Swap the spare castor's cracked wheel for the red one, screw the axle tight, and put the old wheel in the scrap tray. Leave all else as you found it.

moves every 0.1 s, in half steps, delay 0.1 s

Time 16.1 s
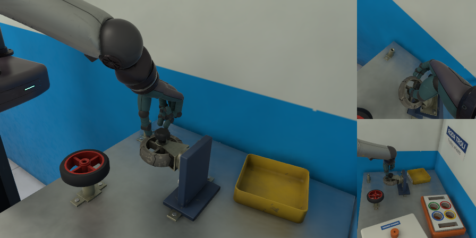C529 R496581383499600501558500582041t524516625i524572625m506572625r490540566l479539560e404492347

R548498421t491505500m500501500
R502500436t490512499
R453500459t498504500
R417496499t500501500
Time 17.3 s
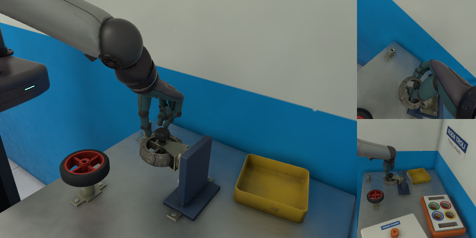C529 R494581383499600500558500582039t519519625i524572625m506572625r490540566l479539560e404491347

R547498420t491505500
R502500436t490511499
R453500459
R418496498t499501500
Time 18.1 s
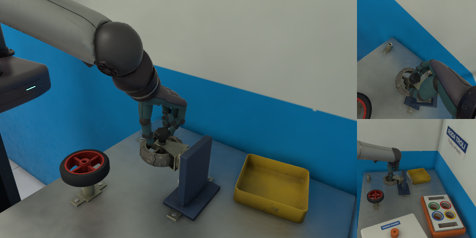C529 R489581378500600500558500581042t515521624i524575625m505580626r490540566l479539560e396489345

R541500542i500499500m501495499
R576500503m500499500
R588500467
R570498438i500501500
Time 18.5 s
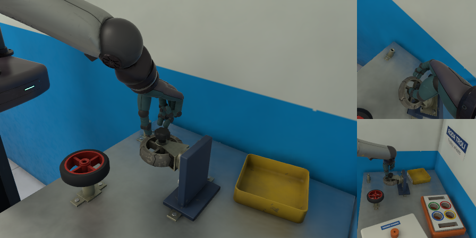C529 R494581383499600500558500582039t519519624i524572625m506572625r490540566l479539560e404492347

R547498420m500501500
R503498434t488512499
R453498459t496505500
R418496498t499501500
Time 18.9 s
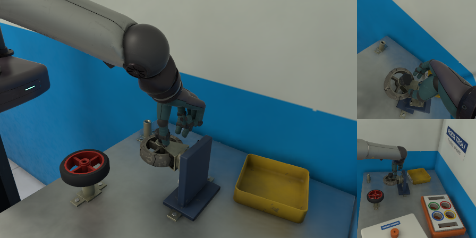C529 R501581373499600500558500581037t514521624i524573625m506573625r490540566l479539560e405495345

R407496535t501499500
R419500566
R443500577i501486499
R491502564m501489498
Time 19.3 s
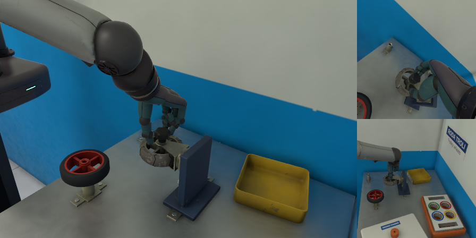C529 R488580380500600500558500581039t515521624i524573625m506577626r490540566l479539560e396489346

R541500542i500499500m500495499
R576500503m500499500
R588500467
R570498438i500501500
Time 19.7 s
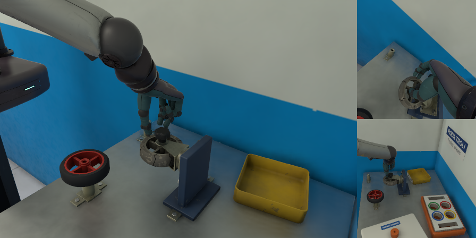C529 R494581383499600500558500582039t519519624i524572625m506572625r490540566l479539560e404491347

R547498420t491505500
R502500436t490511499
R453500459
R418496498t500501500
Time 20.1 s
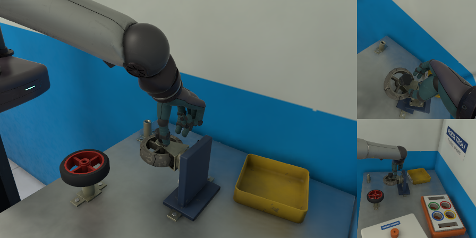C529 R499581372499600500558500582036t514521624i524573625m506572625r490540566l479539560e405495345

R407496535
R421498566
R446500570i501486499
R491500544m501490498
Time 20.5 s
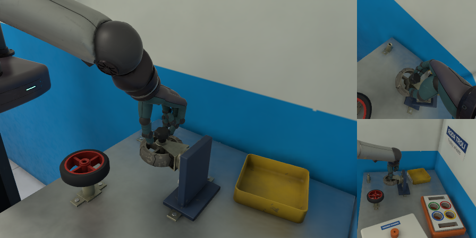C529 R489580378500600500558500581042t515521624i524575625m506580626r490540566l479539560e397489346

R531500512i500499500m500495499
R545502487m500499500
R537500478
R520498480i500501500
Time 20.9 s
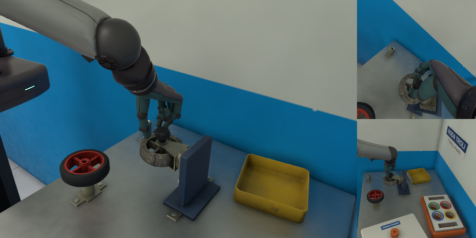C529 R493580380500600500558500582036t515521624i524572625m506572625r490540566l479539560e401491346

hold
hold
hold
hold
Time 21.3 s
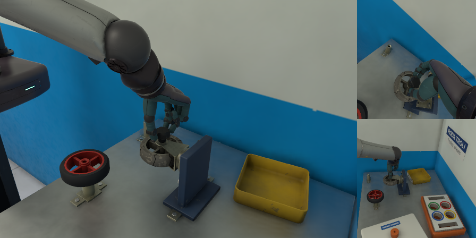C529 R495580378500600500558500582037t515521624i524573625m506572625r490540566l479539560e402491346

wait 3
R499498502
hold
hold
R499500502
R502500501
R512500497
R526498490
R537498475
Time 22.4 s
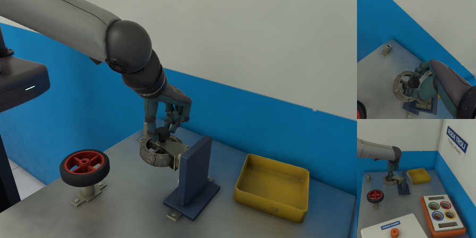C529 R496580378500600500558500581037t515521624i524573625m506572625r490540566l479539560e403492346

R535498464
R505500461
R466498472e469502484
R430498502
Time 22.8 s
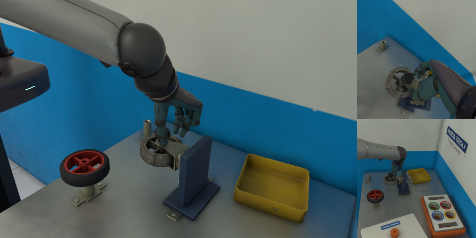C529 R499581372500600500558500582037t515521624i524573625m506572625r490540566l479539560e404495345

R413498534
R421500566
R444500576i501487499
R491500564m501490498
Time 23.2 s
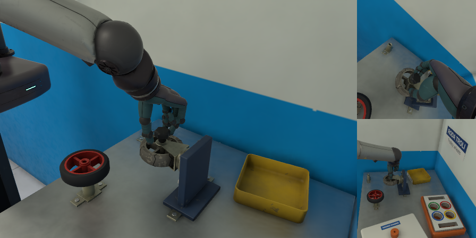C529 R489580378500600500558500581042t515521624i524575625m505580626r490540566l479539560e396489346

R541500542i500499500m501495499
R576500503m500499500
R587500469m500501500
R570498438i500501500
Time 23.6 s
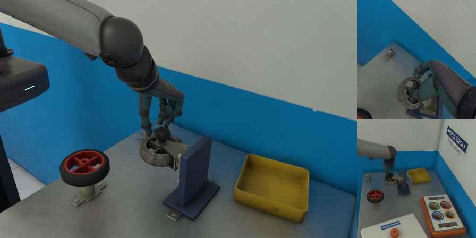C529 R496580383499600501558500582041t525517625i524572625m506572625r490540566l479539560e404491347

R547498420t491504500
R504498432t490511499
R453498459t496505499
R417496499t498501499
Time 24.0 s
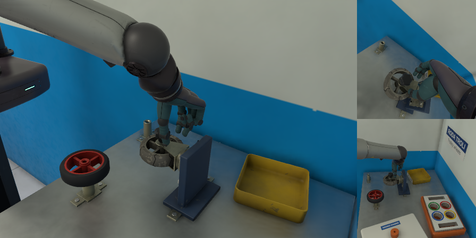C529 R501581373499600500558500581037t516521624i524573625m506573625r490540566l479539560e405495345

R407496535t499500500
R423500564
R449500569i501487499m501498500
R491502544m501490499
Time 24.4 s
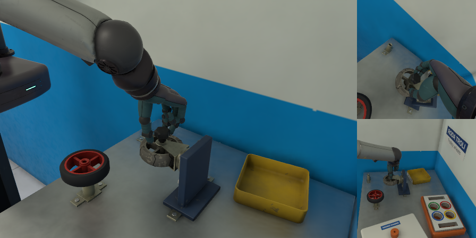C529 R488580379500600500558500581039t515521624i524573625m506577626r490540566l479539560e397489346

R533500513i500499500m501494499
R544500489m500499500
R537500478
R520498480
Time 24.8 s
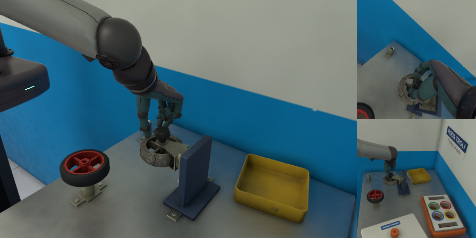C529 R493580380500600500558500581036t515521624i524572625m507572625r490540566l479539560e401491347

hold
hold
Rt500504500i500496500m500495500
hold
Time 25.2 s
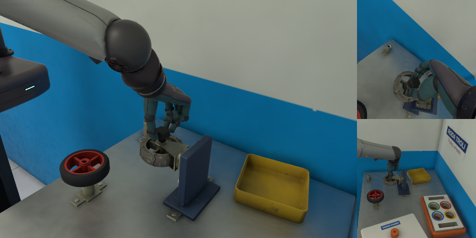C529 R495580378500600500558500582036t515521624i524572625m506572625r490540566l479539560e402491346

R497500500t500504500i500496500m500495500
Rt500499500i500496500m500495500
Ri500496500m500499500
Rt500507499i499498500m500497499
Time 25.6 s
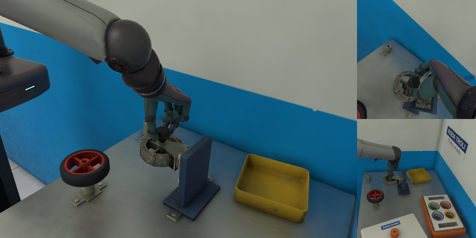C529 R495580378500600500558500582030t515522624i524567625m506567626r490540566l479539560e402491346

Rt502526493i498491497m499490495r500500498l501501498
Rt504539485i497484494m499483492r500500497
R497498500500496500500t503531489i498486496m499486494l501500497
R499498502500478500500t503531489i498486496m500485494r500500497l501500497
R499498502500452500500r500500497
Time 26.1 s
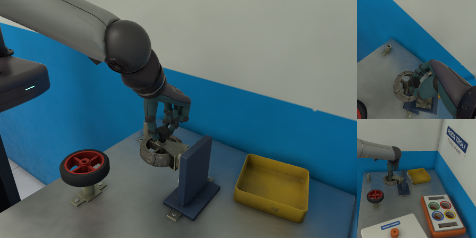C529 R495580378500600500556500583026t515526624i523567625m505566625r490540563l479539557e402492346

R499498502500416500500i498485495r500500497l500500498
R499498502500384500500t502530489r500500497l500500498
R499498502500364500500
R499498502500358500500t503534487i498484495m500484494r500501497l500501498
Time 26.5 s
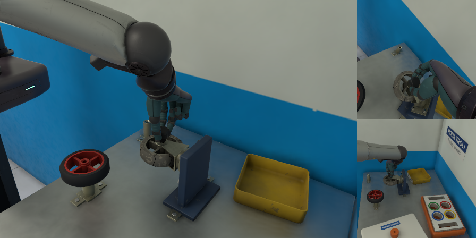C529 R495580378500600500515500599026t516526624i523566625m506566625r490540560l479539554e413503345

R499498502502374501500t503536485i498482494m500482493l500501498
R499496502502398501500t503537484m499482492
R499492502502434501500t503536485m499482492r499501498l500501499
R497486500t502535486i497483494l500501499
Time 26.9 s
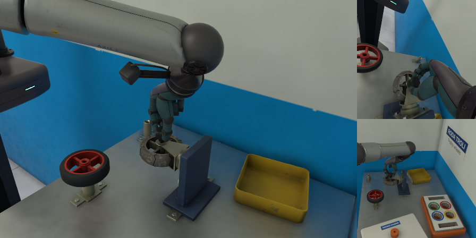C529 R495580378500600500452500588025t516526624i524566625m506566625r490541557l479540552e426510351

Rt502533487i497484495m500483493r500501499
R497490500t501529490i497486496m500485494r500502499l500501499
Rt501525492i498488496m500487495
Rt500523492m500488495
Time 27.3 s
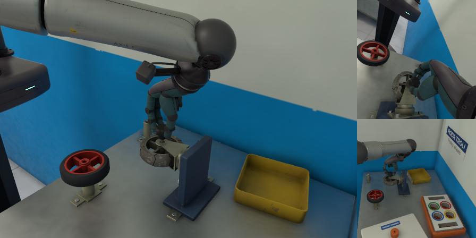C529 R495579378500600501443499582026t516526624i524567625m506566625r490543556l478542551e428510352

Rt500523493i498489497
Ri498489497
Rt501526492i498488497m500487495
R497490500500506500500t501524493i499489497m500488496
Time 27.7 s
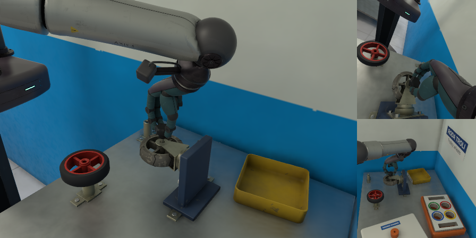C529 R495578378500600501443499582026t515525624i524566625m506566625r490543556l478542551e428510352

R497480500500512500500t501523493m500489496e492496494
R497464500500522500500t501521494i498490497e482486491
R497450500500530500500e475476490
R499438502500536500500t501520494i498491497m500489496e468466493
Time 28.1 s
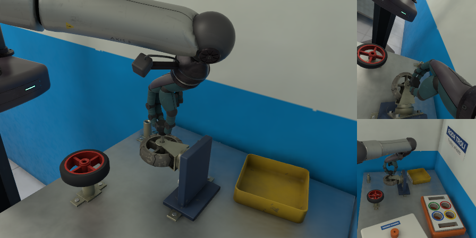C529 R495574378500600500451499587026t515525624i524566625m506567626r490543556l478542551e425508351

R496436505500540500500e463460492
R491448521500542500500e458458493
R487464543500544500500e453456492
R480480565500546500500t501519495m500490496
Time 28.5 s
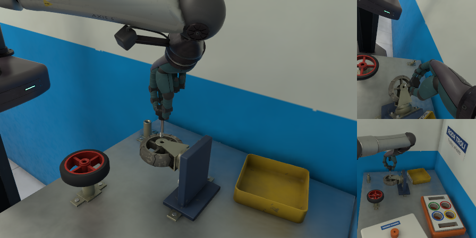C529 R494566381500600500472500596026t515525624i524567625m506567626r490543556l478542551e419501350

R476492580500548500500
R476498587500548500500t501520495m500489496
R474502589501548498500t501523493i499490497m500488495
R474506589501548498500
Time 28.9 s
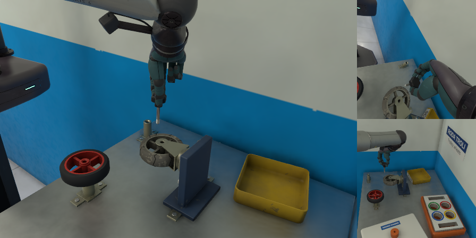C529 R491565394499600500498500600026t515525624i524566625m506566625r490543556l478542551e411493350

R474512589501548498500
R474520589500548500500
R473526590500548500500
R472532592500548500500
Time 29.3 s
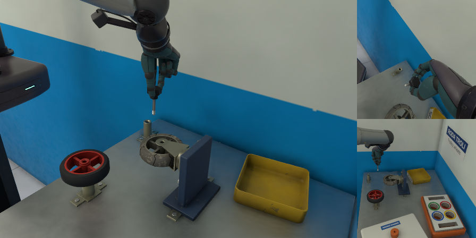C529 R487568408499600500524501597026t515525624i524566625m506566625r490543556l478542551e406485354

R473536590501548498500
R476538583501546498500
R479536573501544498500
R482534557501534498500
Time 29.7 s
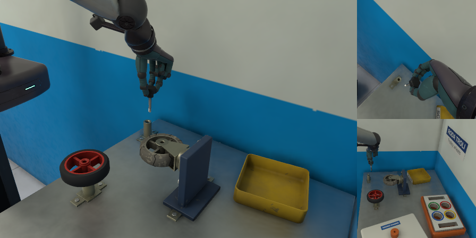C529 R483575423499600500550500587026t515525624i524566625m506566625r490543556l478542551e406478361

R485530542501524498500
R489530527
R493530515500508500500
R495522506
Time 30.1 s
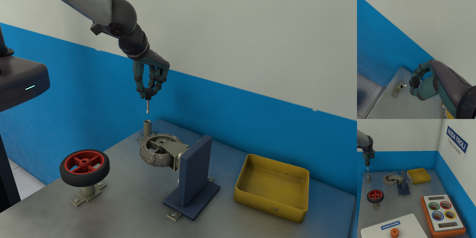C529 R482580427499600500557500582026t515525624i524566625m506566625r490543556l478542551e408476365

hold
hold
hold
hold
hold
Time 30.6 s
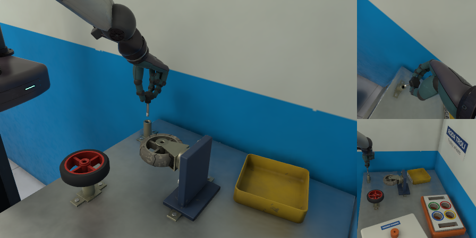C529 R482581427499600500557500582026t515525624i524566625m506566625r490543556l478542551e409476366

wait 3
R497510498
R497520498
R495530496
R497532498
R497536498
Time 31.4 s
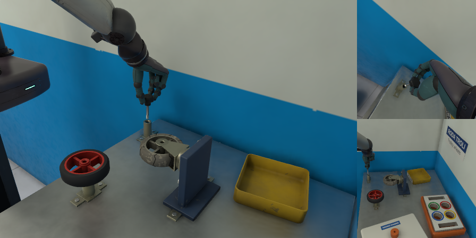C529 R482584427499600500557500582026t515525624i524566625m506566625r490543556l478542551e411478365

R498540499
R497544500
R497548500
R497542500
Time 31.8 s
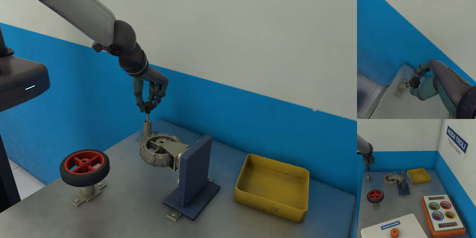C529 R482592427499600500557500582026t515525624i524566625m506566625r490543556l478542551e415482363

R497534500
R498520499t502523493i498490497m500489496
hold
hold
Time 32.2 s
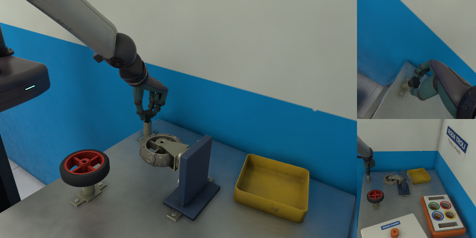C529 R482596427499600500557500582026t515525624i524566625m506566625r490543556l478542551e418484363

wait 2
Rt501512497i499495499m500494498
Rt499500500i500499500m500499500
Rt500498500i500502500m500502500
Rt500496500i500504500m500504500
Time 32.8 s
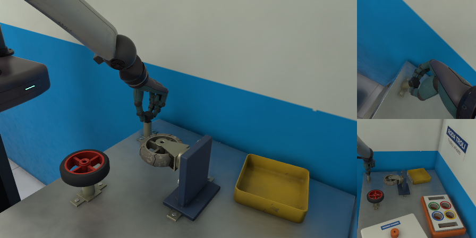C529 R482596427499600500557500582029t515523625i524567625m506567626r490543556l478542551e418484363

Rt500493500i500509500m500510500r500499502l500499501
Rt500493500i500509500r500497503l501497503
Rt500496500i500505500r500498506l500499504
Rt500499500m500501500r500499504l500499503
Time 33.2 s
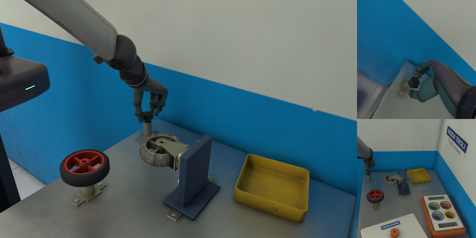C529 R482596427499600500557500582046t515516624i524576625m506577626r490540560l478540554e418484363

Rr500500503l501499506
Rt500501500r500500502
R497490500t500499500i500502500m500502499r500500502
R497472500r500500502
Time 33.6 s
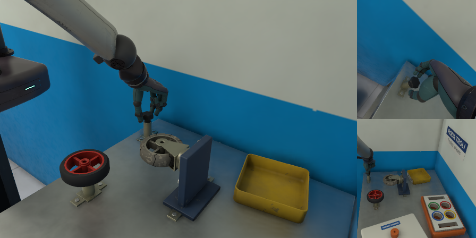C529 R482596427499600500557500582045t515517624i524576625m506577626r490540563l479539559e418484363

R499450494t500492500i500508500m500508500r500500502
R502430484r500500502
R508428461r500500502
R517436429
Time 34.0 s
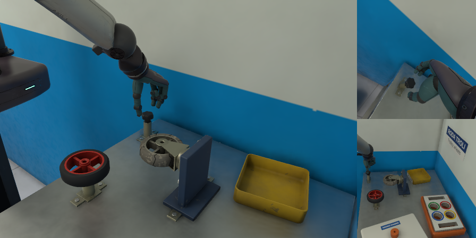C529 R483586423500600500557500582060t514509625i524584625m506584626r490540565l479539559e412480363

R523452402
R529462381
R531472372t501490500i500510500m500510500
R530480366
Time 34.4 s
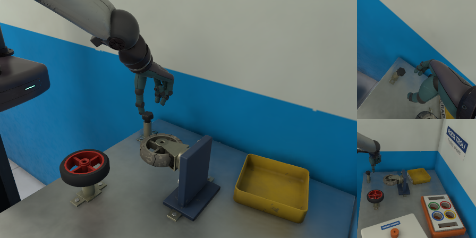C529 R487580408500600500557500582064t515507625i524586625m506586626r490540566l479539559e405482356

R529488371
R527494380498500499500t500497500
R524500394
R520502412
